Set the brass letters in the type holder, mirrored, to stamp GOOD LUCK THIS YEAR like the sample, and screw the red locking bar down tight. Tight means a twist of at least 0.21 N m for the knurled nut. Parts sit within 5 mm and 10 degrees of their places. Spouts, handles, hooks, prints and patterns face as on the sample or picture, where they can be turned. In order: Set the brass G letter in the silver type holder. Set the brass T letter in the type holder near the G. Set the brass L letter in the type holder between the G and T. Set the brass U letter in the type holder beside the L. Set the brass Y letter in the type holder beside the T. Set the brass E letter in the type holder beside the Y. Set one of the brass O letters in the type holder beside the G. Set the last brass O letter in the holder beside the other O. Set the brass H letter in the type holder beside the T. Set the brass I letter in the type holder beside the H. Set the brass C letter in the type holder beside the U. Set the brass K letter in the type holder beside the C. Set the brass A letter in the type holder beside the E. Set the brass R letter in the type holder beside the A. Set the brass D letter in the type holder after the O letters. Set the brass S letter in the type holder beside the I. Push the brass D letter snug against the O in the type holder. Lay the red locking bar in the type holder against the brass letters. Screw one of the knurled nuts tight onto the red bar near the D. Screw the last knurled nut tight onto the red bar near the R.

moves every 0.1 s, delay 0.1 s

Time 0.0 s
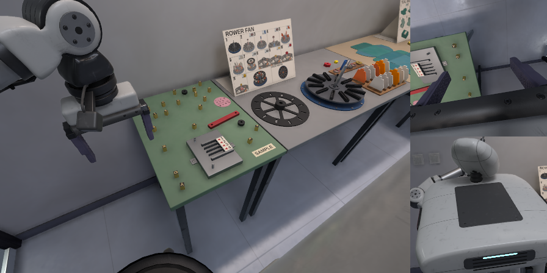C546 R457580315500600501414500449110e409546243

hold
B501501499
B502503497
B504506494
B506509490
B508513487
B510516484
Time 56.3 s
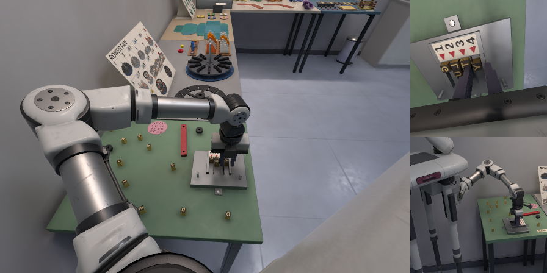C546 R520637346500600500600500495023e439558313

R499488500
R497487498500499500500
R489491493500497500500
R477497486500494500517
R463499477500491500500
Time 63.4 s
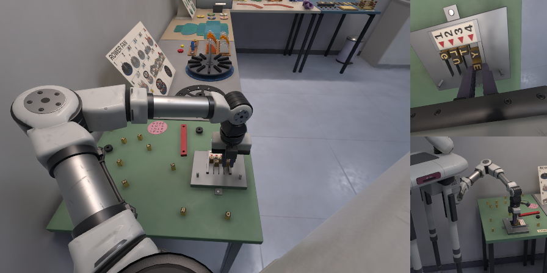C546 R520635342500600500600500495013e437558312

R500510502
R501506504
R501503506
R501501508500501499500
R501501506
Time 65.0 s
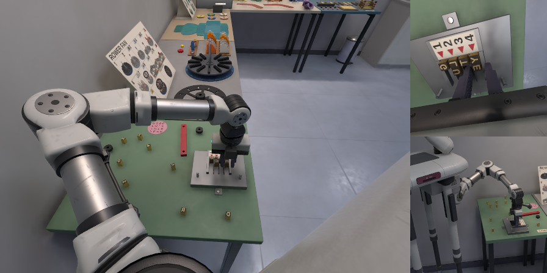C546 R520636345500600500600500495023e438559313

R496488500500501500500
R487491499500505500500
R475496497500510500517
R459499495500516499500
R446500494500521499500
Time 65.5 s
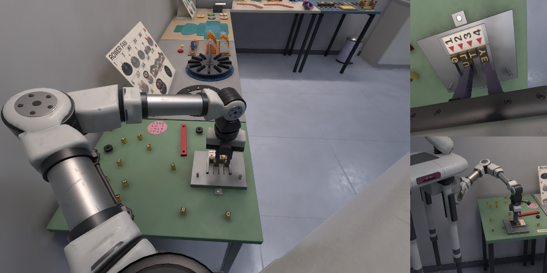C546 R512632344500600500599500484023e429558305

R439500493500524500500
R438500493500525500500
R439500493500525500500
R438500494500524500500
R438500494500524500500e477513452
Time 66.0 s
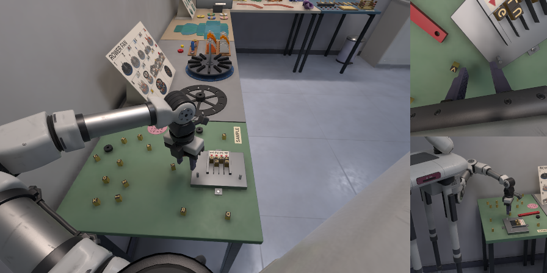C546 R479632341500600500582500443040e411562278

R438500494500525500500e482511454
R438501493500525500500e487509457
R438501493500525500500
R438501494500525500500
R439503494500524501500
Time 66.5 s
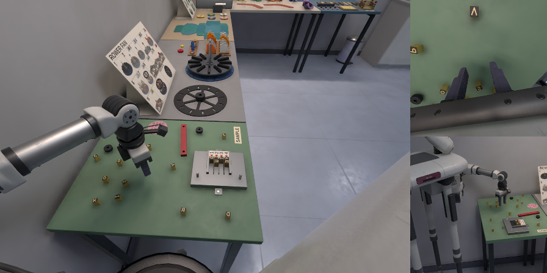C546 R445632337501600500548500412040e403568255

R444506494500522501500
R452507495500520500500
R467505497500514500500
R482502499500507501500
R494501500
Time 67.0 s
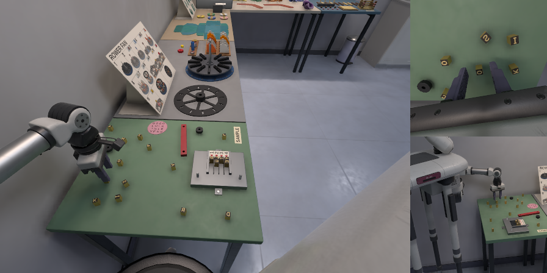C546 R420635334500600500516500401040e402571246

R499500500500501500500
hold
hold
R500502500500500500482
R500506500
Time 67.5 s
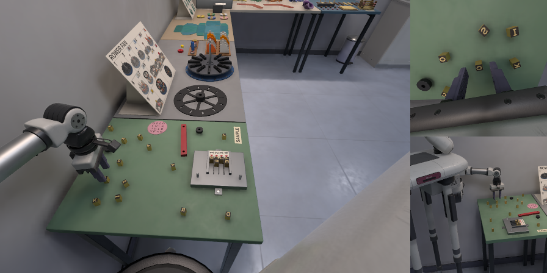C546 R419635334500600500515500401040e402571246

R500511501
R500515501
R500515500
R500512500
R500507500
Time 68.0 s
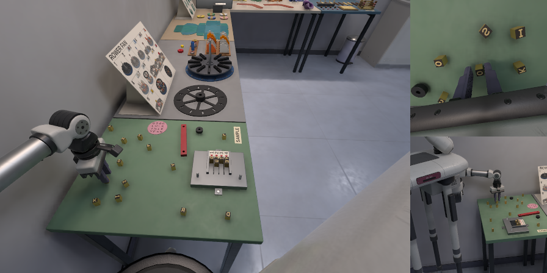C546 R419641335500600500515500401022e402575246

hold
hold
R500500500501499500488
hold
R500501500500500500500
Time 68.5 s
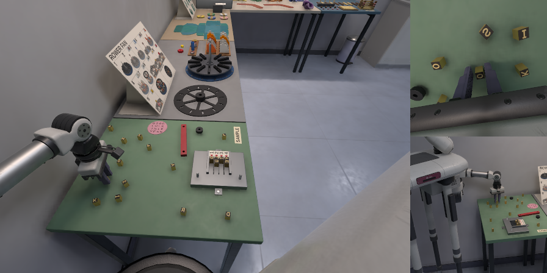C546 R419643335500600500516500401022e402575246

hold
hold
hold
hold
R500500500500500500497
R500500500500500500497
R500500500500500500497
R500500500500500500506
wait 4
R500495500
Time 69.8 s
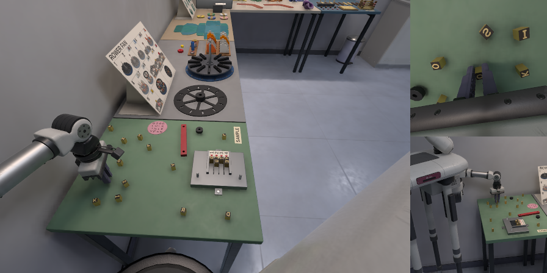C546 R419643335500600500515500401013e402575246

R501488500
R502477500500501500500
R506469500500504500500
R520471502500512500500
R536479504500521500500
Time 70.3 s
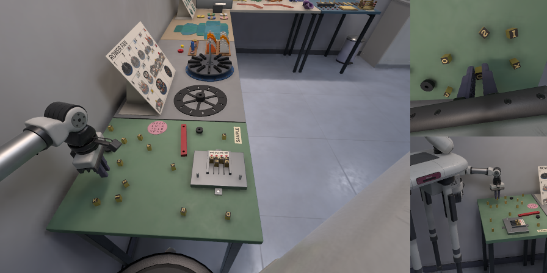C546 R423631335500600500507500400013e402569247

R550489506500529500500
R560496506500535500500
R564500506500538500500
R565500506500538500500
R565500506500537499500
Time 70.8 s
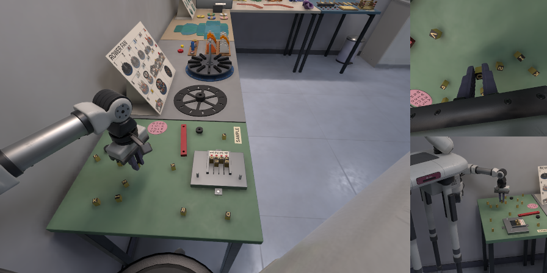C546 R455628338499600500445500416013e405568263

R565500507500538499500
R564500507500538499500
R564500506500537500500
R564501506500537500500
R561502507500535499500
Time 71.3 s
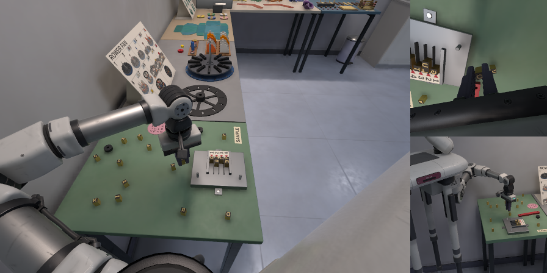C546 R490628342499600500404499472013e416569291

R548504506500528499500
R534505503500520499500
R518504501500511500500
R506502501500504500500
hold
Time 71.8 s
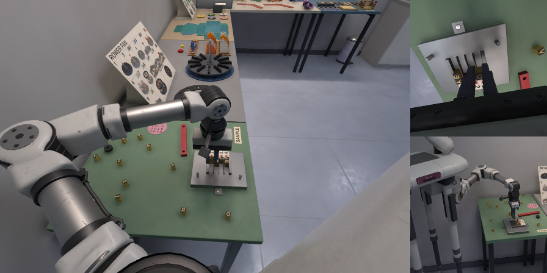C546 R506630344500600500400500505013e425570304

hold
R500500500
hold
R500501500
R499503500
R499506500
R500510500
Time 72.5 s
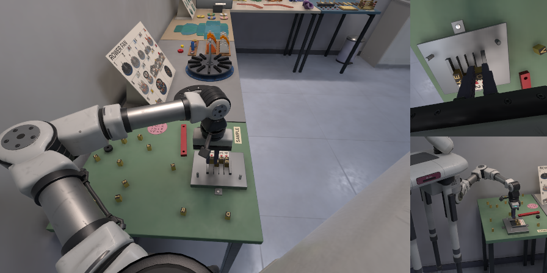C546 R506631344500600500400500505013e425571304

R500512500
R500513499
R500511499
R500508500
R500504500500500500510
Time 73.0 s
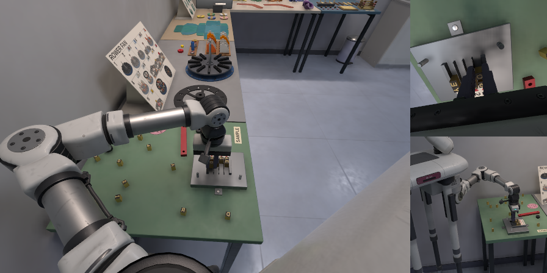C546 R506637343500600500400500505013e425574304

hold
hold
hold
hold
hold
R500496500
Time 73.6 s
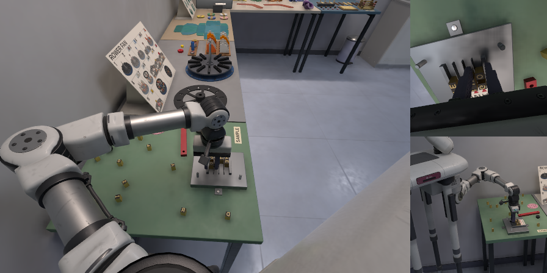C546 R506638343500600500400500505023e425574304

R500492500
R499488501
R497487501500498500500
R488491501500493500500
R476496502500486500517
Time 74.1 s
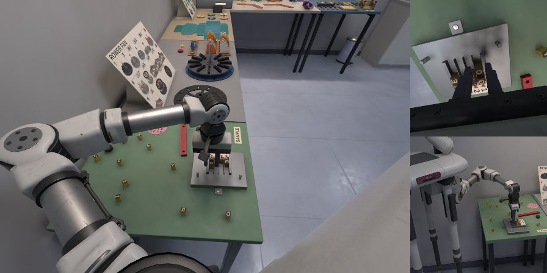C546 R505633344500600500400500502023e424571302

R462499504500477500500e480502474
R450500506500470500500
R444500506500467500500
R443500506500466501500
R443500506500465501500
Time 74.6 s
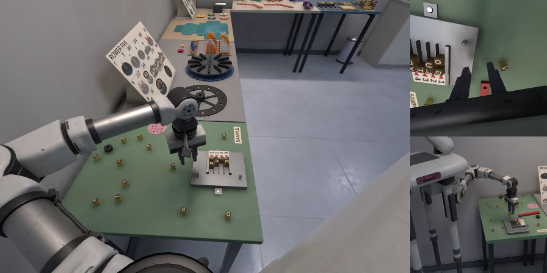C546 R481632346500600500411500454040e412571285

R443500506500465500500
R443500506500466500500
R443501506500466501500
R443502506500466501500
R443503506500466501500
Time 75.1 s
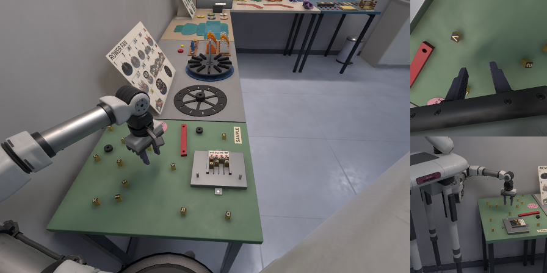C546 R449632349500600500458500409040e406570269

R447505506500469500500
R455506505500474500500
R470505503500482501500
R484503501500490501500
R494501501
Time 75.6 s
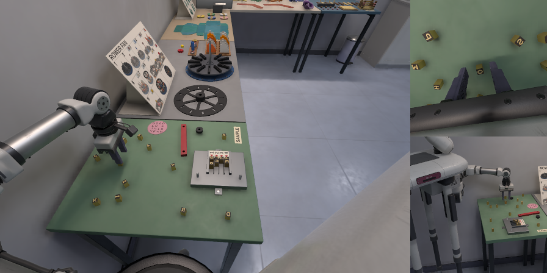C546 R426635352500600500504500400040e404571264

hold
hold
hold
R500502500500500500482
R500505501
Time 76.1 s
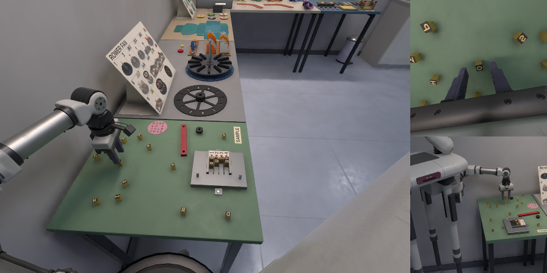C546 R425635352500600500505500400040e404571264

R500511501
R500515501
R500515500
R500512500
R500507500
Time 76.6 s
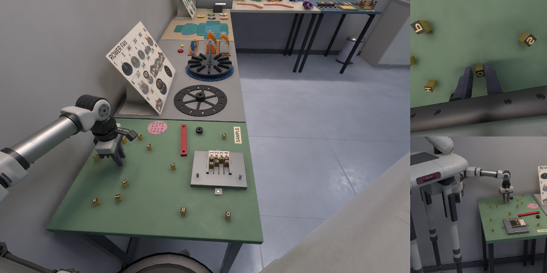C546 R425642352500600500505500400022e404575265

hold
hold
R500500500500500500488
R500501500
hold
hold
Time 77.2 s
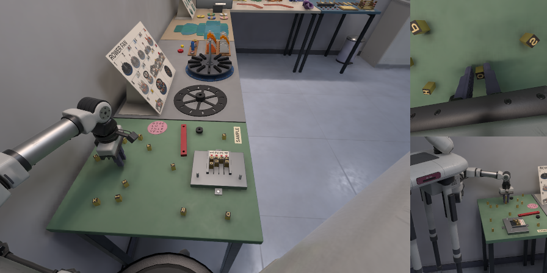C546 R425643352500600500505500400014e404575265

hold
R500501500500500500497
R500501500500500500497
R500501500500500500497
R500501500500500500497
R500501500500500500506
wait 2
R500496500
R500489500
R502476500500501500500e500492497
R506467499500504500500
R518470497500511500500
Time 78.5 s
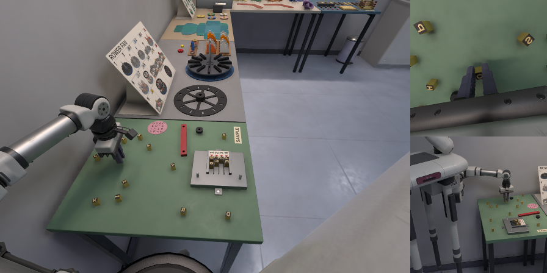C546 R426636352500600500504500400013e404572264

R533479495500520500500
R547489493500528500500
R555496491500533500500
R559500490500535500500
R560500490499536499500
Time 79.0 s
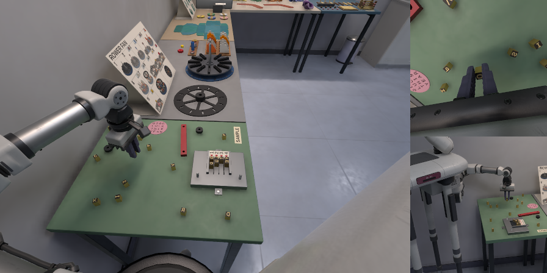C546 R448628349499600501458500409013e406568270

R560500491499536499500
R560500491500535499500
R560500490500535499500
R560500490500536500500
R559501491500535500500
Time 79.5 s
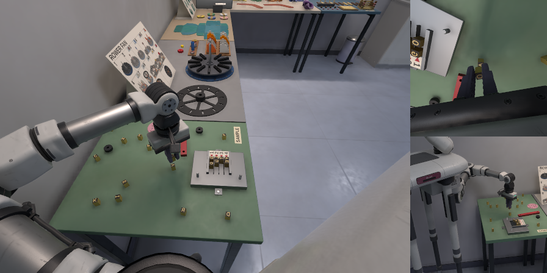C546 R481628343500600500411500455013e414569287

R555502491500533499500
R544503493500527499500
R532504495500519499500
R517504497500510500500
R506502499
